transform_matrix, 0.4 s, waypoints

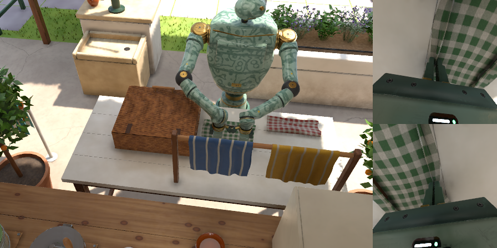R 535 -78 13, -1 1 -100, 100 0 -1, 2. L 536 57 13, 0 -1 -100, -100 -1 0, 7. Base. Camera 1771 -70 1474, -67 -10 -73, -14 99 0
right matrix: 0.005 1.000 -0.007 0.535 1.000 -0.005 0.014 -0.078 0.014 -0.007 -1.000 0.013; gripper: 0.002
left matrix: 0.008 -1.000 0.002 0.536 -1.000 -0.008 -0.009 0.057 0.009 -0.002 -1.000 0.013; gripper: 0.007
base: 0.000 0.000 0.000

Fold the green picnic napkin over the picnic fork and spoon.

right matrix: 0.005 1.000 -0.003 0.526 1.000 -0.005 0.014 -0.080 0.014 -0.003 -1.000 0.040; gripper: 0.005
left matrix: 0.008 -1.000 -0.005 0.529 -1.000 -0.008 -0.010 0.057 0.010 0.005 -1.000 0.039
